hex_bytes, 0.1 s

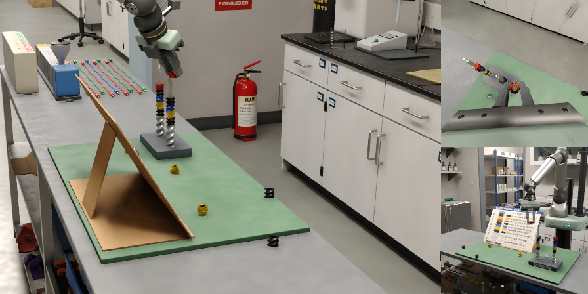R -114 402 1815, 32 85 42, 79 0 -61, 22. Base. Camera 661, 0 32 95, 100 -1 0

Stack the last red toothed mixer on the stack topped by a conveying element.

8397677E97E480182CFFF800800800
